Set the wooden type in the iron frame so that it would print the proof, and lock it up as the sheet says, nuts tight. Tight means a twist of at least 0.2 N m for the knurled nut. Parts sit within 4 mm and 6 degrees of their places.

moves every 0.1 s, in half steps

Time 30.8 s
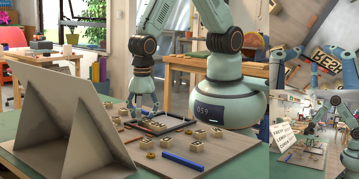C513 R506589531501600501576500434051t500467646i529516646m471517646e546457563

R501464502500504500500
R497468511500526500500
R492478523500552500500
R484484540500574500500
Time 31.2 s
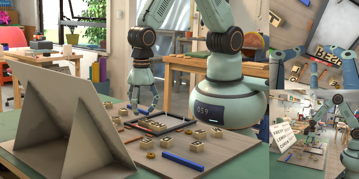C513 R505583533501600501561500421053t500466646i529517646m470517646e548453567

R478486556500590500500
R478488564500594500500
R476490564500596500500
R476494564500598500500
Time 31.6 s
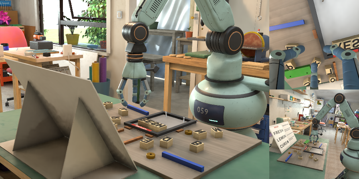C513 R499580548501600500485500401053t500466646i529517646m470517646e548451574

R476498564500596500500
R476500564502596499500
R477502560502592499500
R481506546502582501500
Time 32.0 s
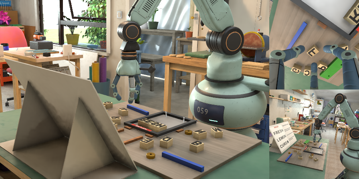C513 R494580562501600500424501435053t500466646i529517646m470517646e545450580

R489510530502566501500
R495506514500536500500
R499502504
hold
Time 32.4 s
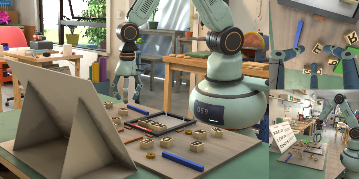C513 R493581564501600500411501455053t500466646i529517646m470517646e544450581

hold
R501516498
R501532498502500499500
R501540498
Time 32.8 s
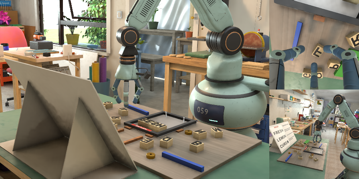C513 R493586564501600501411501455053t500466646i529517646m470517646e542452580

R499538498
R500530500501500502500
R500520500t500504500i496498500m504498500
R500510500
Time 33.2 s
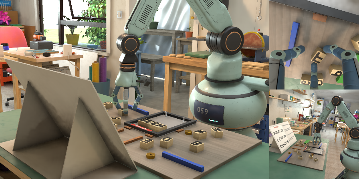C513 R493592564500600501411501455049t500468646i528516646m471517646e538456578

Rt500504500m504498500
Rt500504500i497498500m504498500
Ri497498499m503498499
Ri498499500m502498500
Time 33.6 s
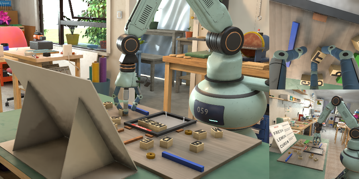C513 R493592564500600501411501455041t500472646i525514646m475515646e538456578

Rt500501499i497498499m503498499
Rt500501499i497499499
R500498500t500502500i496498499m504498499
R500492500t500502500
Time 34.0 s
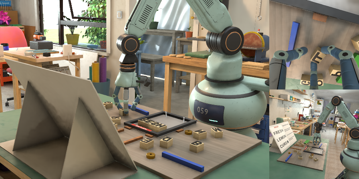C513 R493592564500600501411501455039t500473645i525513646m475513646e538456578

R500484500
R500470500i496499499m504499499
R500458500500496500500t500498501i499501501m501501501
R502466493499476498500i499502501
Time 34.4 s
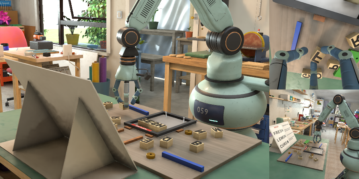C513 R493585564500600501413500451039t500474646i525513647m475513647e542452579

R506480482499450498500m501502501
R510488466500428500500m502501500
R514490453500412500500
R517492446502406499500
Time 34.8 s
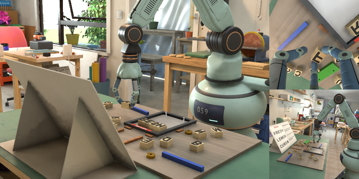C513 R496582556500600501454501411041t500473647i525515647m475515647e545451578

R517494446502406499500i498500499m503499499
R515498448499408498500i498499499
R515500448499408498500
R515502448500408500500i497499499m503499499
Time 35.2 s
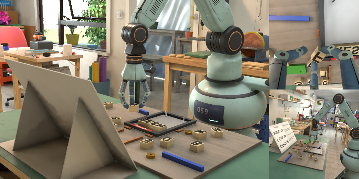C513 R499581544500600502522502403040t500473647i525514647m475514647e547452573

R515504448500408500500
R512508461499420498500
R506510476499438498500m503499498
R501506489498466501500
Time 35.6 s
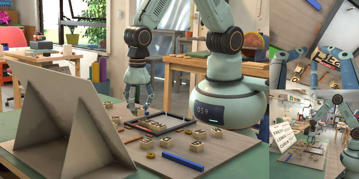C513 R502583537500600502569501428040t500473647i525514647m476514646e547454568

Ri496499499
Rm503499499
R500500500
R500502500
R499514498503498497500m504500500
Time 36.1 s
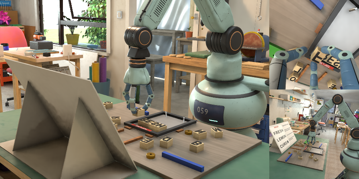C513 R502583537500600501570501429040t500473647i524514647m476513646e547454568

R499524498505496495500
R501522496i496499499
R503514495
R503508495
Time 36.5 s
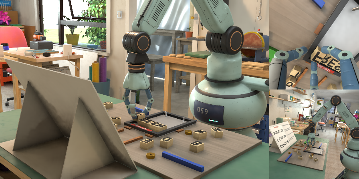C513 R502587536502600503572501430040t500473647i524514647m476514647e544457566

R503504495
R499508496i495499499
R498512501m505499499
R498512501i495500499
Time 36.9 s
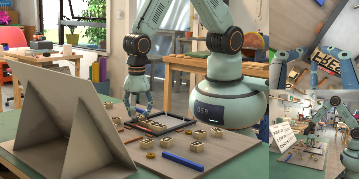C513 R502589536502600503572501430039t500473647i524513647m476514647e544458565

R498510499t500495500i500502499m500502499
R498508499i501503499
Ri501503499m499503499
R501500502i501503499m499502500
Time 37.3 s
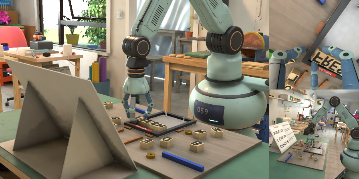C513 R502591535502600503572501430045t500468647i526516646m475515646e543459564

Rm498502500
Ri502500500m498501500
Ri502499501m498500500
hold
R500494500
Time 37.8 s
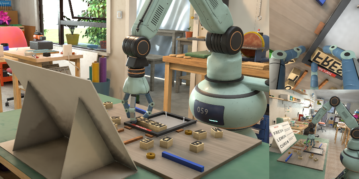C513 R502591536502600503572501430049t500468647i528516646m472517646e543459564

R500486500
R500472500
R501462502500504500500t500505500i496497500m503498500
R502468514500528500500
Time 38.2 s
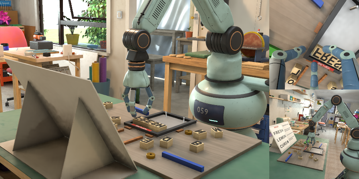C513 R502585536502600503571501429047t500469647i527516647m473516646e545456566

R502478532500556500500t500505500i496497500m503498500
R504484563501580502500t500504500i496498500m503498500
R507486587499598502500m503498500
R509492597499602502500t500505499i494497498m505497499
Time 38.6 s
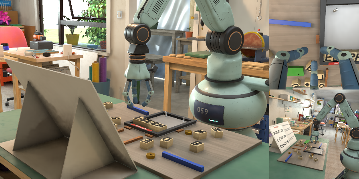C513 R502581548502600501521501402037t500475647i523513647m476514646e548450574

R510498599501604502500t500501500i499500500m502499500
R510504599501606502500t500499500
R510508593501602502500
R508512570502588499500t500499500
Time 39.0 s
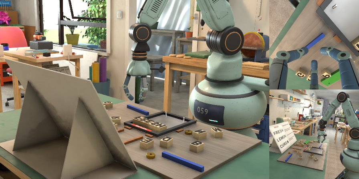C513 R504582572500600500438500421034t500475647i521513646m478513646e550446583

R506514544502570499500
R501510520502538501500
R500502506502512501500
hold
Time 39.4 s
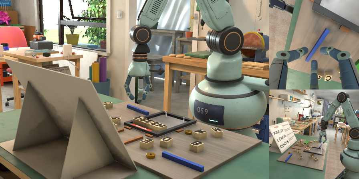C513 R505584576500600501421501439034t500475646i521513646m478513646e549446585

hold
R494516493
R488532487
R488540487
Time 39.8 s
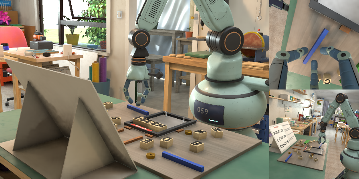C513 R503588574500600501421501439034t500475646i521513646m478513646e545449584

R494538491
R499528496
R500520500t500506500i495497500m504497500
R500510500t500502500i499499500m501499500
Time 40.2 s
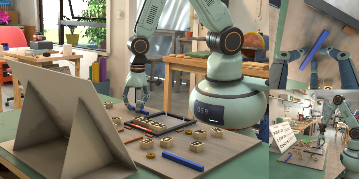C513 R503594573500600501421501439030t500478646i520512647m480512646e540453581

Rt500504499i494496498m505497499
R500500500t500505500i496497500m503498500
Rt500504500
R500500500499500498500t500504501i498499501m503498501
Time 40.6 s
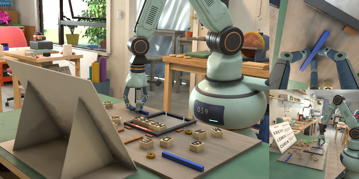C513 R503594573500600501421501439021t500482646i516509647m483510646e540453581

Rt500503500i497498500m503498500
Rt500501500m504498500
Rt500503498i496498498m503498498
Rt500504498i495497498m503498498
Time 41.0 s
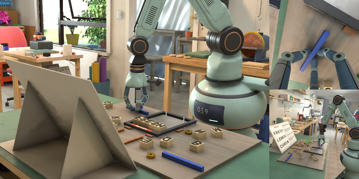C513 R503594573501600501421501439017t500483646i513508646m486508646e540453581

Rt500506498i495496498m503497498
R500494500i496496498m503497498
R500484500i497497498
R501468502
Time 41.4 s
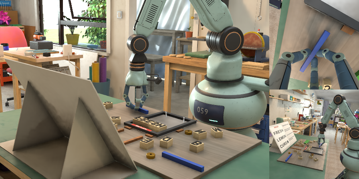C513 R503592573501600501421501439014t500484647i511508646m488508645e541452582

R502456499m502498499
R508462483500498500500
R515474465500496500500
R527482437500494500500
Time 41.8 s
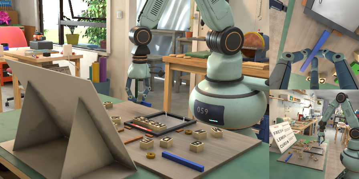C513 R505585569501600501422501438013t500484647i510508645m488508645e548448582

R536486412500492500500
R544490399500492500500
R545496397498492499500
R544502399498492499500
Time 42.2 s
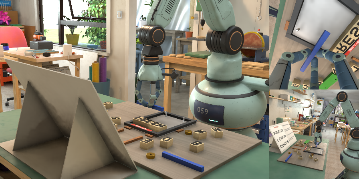C513 R515583546500600501426501432013t500484647i510508645m488508645e554447574

R543508404498494499500
R532514425498494499500
R521516453499494498500
R509510479
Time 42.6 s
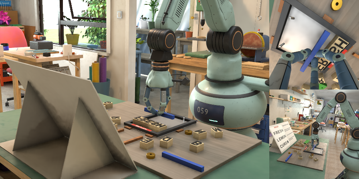C513 R521585533501600502429502429013t500484647i510508645m488508645e555450566

hold
R500500500
R500500500498500501500
hold
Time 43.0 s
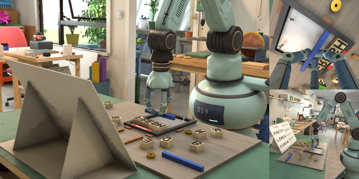C513 R522585532501600501429501429013t500484647i510508645m488508645e555450566

hold
R498508501508504508500
R498516499516506514500
R499522496511504511500
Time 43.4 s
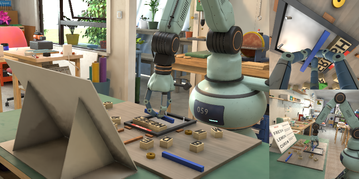C513 R521587533495600507428501431013t500484647i510508645m488508645e556451563

R501524496
R503518495
R505510495
R503508497497500497500
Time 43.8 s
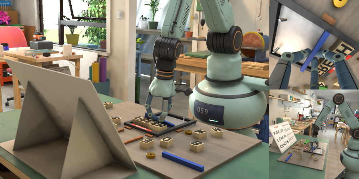C513 R522591531493599508427501431013t500484647i509508645m488508645e555454560

R500508500492500494500
R497510503489500490500
R497510505491500490500t500503499i500498500
R497506503495500495500t500501500i500499500m500499500
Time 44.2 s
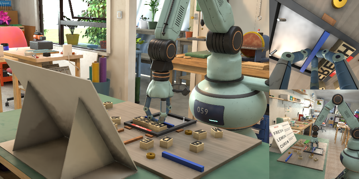C513 R522593532500600502427501431013t500484647i509508645m489508645e552455561

R498500501498500499500t500499500i501501500m499501500
Rt500497500i503502500m496502500
Rt500497499
hold
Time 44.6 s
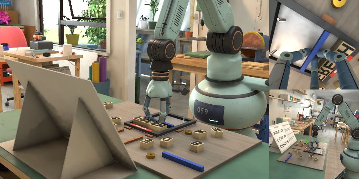C513 R521593532500600501427501431019t500481647i512510645m486510645e551455562

Rt500498500i504501501m498500501
Ri505501501m498500501
Rm497500501
Ri504500501m498500501
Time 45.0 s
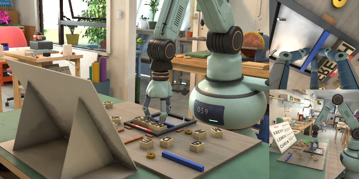C513 R521593532500600501427501431024t500479647i516511646m483510646e551455562

hold
hold
R500484500m499500501
R502470501t500505500i497498501m503498501
R509476510500498500500m504498500
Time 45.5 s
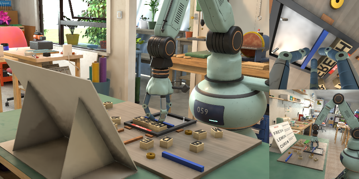C513 R521590532500600501427501431025t500480647i518510646m482510647e553453563

R517488518500496500500t500501500i499500500m501499500
R522500521t500505498i494497497m506497497
R522510521t500501500i498499500m501499500
R514518513i499499500
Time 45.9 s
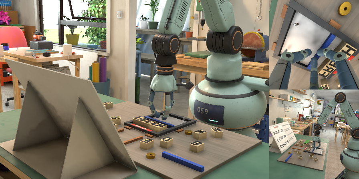C513 R526589536500600501428501430014t500485646i513508646m487507646e555450566

R505524505
R495518495
R487508489
R484500486
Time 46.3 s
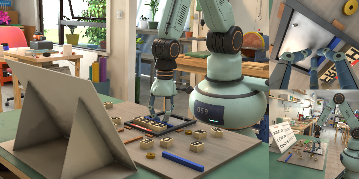C513 R525593536500600501428501430016t500484647i514508646m486508647e553453563

R484500486
R484500486
R486500485
R489500489
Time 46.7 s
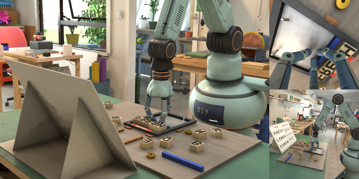C513 R522593532500600501428501430016t500484647i514508646m486508647e552454562

R494500493
R500498500
R503498505
hold
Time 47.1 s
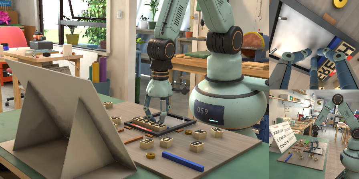C513 R521593532500600501428501430016t500484647i514508646m486508647e552454562

hold
hold
R497500495
R491502490499498498500
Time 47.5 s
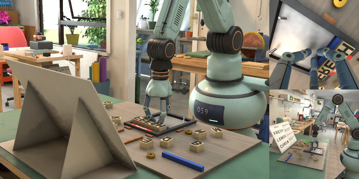C513 R521593532500600501429501430016t500484647i514508646m486508647e551454562

R489502489
R489500490500500500500
R492500492
R494500493
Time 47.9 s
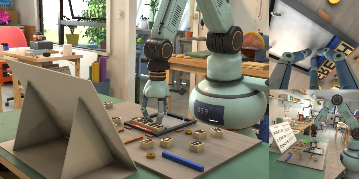C513 R519593530501600501429501430016t500484647i514508646m486507647e550455561

R500500500
R505498503
R505498503m500501500
hold
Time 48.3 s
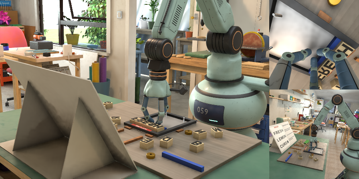C513 R519592530501600501429501430016t500484647i514508646m486508647e551455561

hold
hold
R500494500
R500486500
R501470502
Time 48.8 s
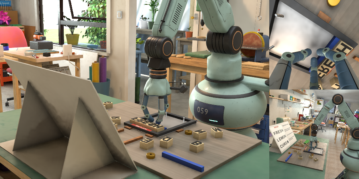C513 R519590530501600501429501430016t500484647i514508646m486508647e551454562

R498456501500496500500t500494500i505503500m495503500
R485460498500474500500t500483500i515509500m486509500
R465472493500450500500m486508500
R437480488502430499500
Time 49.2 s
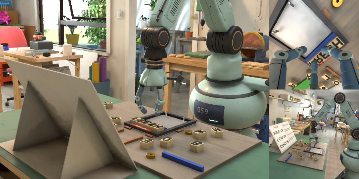C513 R516583529501600501444501417040t500471647i524514646m476514647e554451566

R410482482502412499500
R400486481500406500500
R398490482500406500500
R400496481500406500500
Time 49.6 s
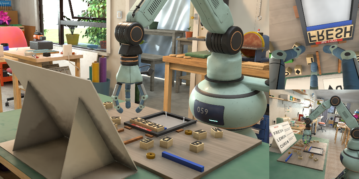C513 R492579524501600501518501402050t500467647i529517646m472516647e545458564

R404502482498406501500
R426508487499420502500
R454512491501438502500
R481508497501466502500
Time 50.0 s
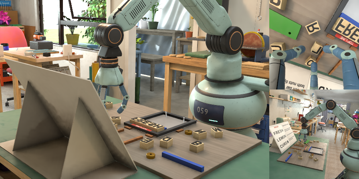C513 R479581521502600502565500424050t500467647i529517646m472516647e536467561

R496502499499490502500
R500500500
hold
R500504500
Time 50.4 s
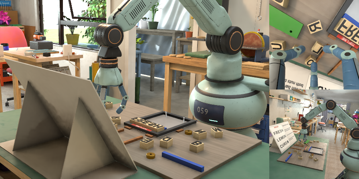C513 R478581521501600501568500427050t500467647i529517646m472516647e535467561

R501516502
R501530502500502500500
R501540502
R501540502500502500500
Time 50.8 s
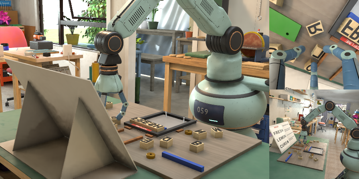C513 R478587522501600501567500426050t500467647i529517646m472516647e534470560

R501532502
R500520500t500505500i496498500m505498500
R500510500
Rm504498500
